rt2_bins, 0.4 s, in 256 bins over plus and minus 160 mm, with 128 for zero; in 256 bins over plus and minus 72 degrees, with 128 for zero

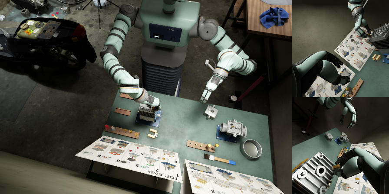R 597 36 207, 0 0 -100, 4 100 0, 11, tips 13 27 105, 20 52 106, 6 50 106. L 508 260 242, 41 -13 -90, -86 26 -43, 37, tips 12 -14 105, 17 -64 105, 4 -64 106. Base. Camera 933 93 969, -45 -12 -89, -24 97 -1

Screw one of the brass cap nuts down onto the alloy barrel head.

0 128 128 128 128 128 89 255 129 132 127 127 126 127 128 126 127 128 128 128 128 128 128 138 128 128 128 128 128 128 128 128 128 128 128 128
